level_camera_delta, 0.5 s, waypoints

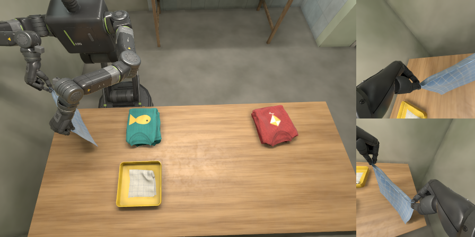R -614 757 505, 32 93 -20, -52 0 -85, 0, tips 14 40 125, 17 50 125, 6 45 63, -10 43 56, -22 42 51. L -468 756 305, 3 100 -3, 75 0 66, 0, tips 14 -40 126, 16 -53 126, 6 -45 63, -10 -43 56, -22 -42 51. Base. Camera 1074, -1 91 42, 100 1 0

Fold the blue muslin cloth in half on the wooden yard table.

R505500505500504500501t503522491i503479491m500499500r500500500l501500501 L494500497498506498500t503474490i505524489m500500500r500500500l500500500 B500500500
